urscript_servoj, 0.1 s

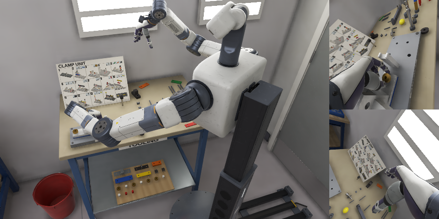R joints 79 15 -43 96 41 -115 49, 592 -73 462, 0 0 -100, 100 0 0, 96, tips 15 -12 123, 21 106 124, 4 106 125, -13 107 122, -28 104 102. L joints 53 34 -55 48 98 -68 -78, 634 273 58, 0 -2 -100, -27 96 -2, 5, tips 2 -32 125, 28 -60 126, 6 -44 70, -10 -41 63, -21 -40 56. Torso joints 836. Base. Camera -319 777 1015, 51 -58 -63, -74 -67 2
servoj([1.3712, 0.2688, -0.7477, 1.6786, 0.7209, -2.0121, 0.8517]) # right
rq_move(0) # right
set_thumb([0.015, -0.012, 0.123]) # right
set_index([0.021, 0.106, 0.124]) # right
set_middle([0.004, 0.106, 0.125]) # right
set_ring([-0.013, 0.107, 0.122]) # right
set_little([-0.028, 0.104, 0.102]) # right
servoj([0.9279, 0.6017, -0.9534, 0.8413, 1.7096, -1.1823, -1.3665]) # left
rq_move(242) # left
set_thumb([0.002, -0.032, 0.125]) # left
set_index([0.028, -0.060, 0.126]) # left
set_middle([0.006, -0.044, 0.070]) # left
set_ring([-0.010, -0.041, 0.063]) # left
set_little([-0.021, -0.040, 0.056]) # left
set_torso([0.836])
set_base([0.000, 0.000, 0.0000])

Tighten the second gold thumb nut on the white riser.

servoj([0.9283, 0.6005, -0.9536, 0.8392, 1.7098, -1.1834, -1.3686]) # left
rq_move(246) # left
set_thumb([-0.004, -0.032, 0.125]) # left
set_index([0.032, -0.060, 0.126]) # left
set_middle([0.006, -0.044, 0.071]) # left
set_little([-0.022, -0.040, 0.056]) # left
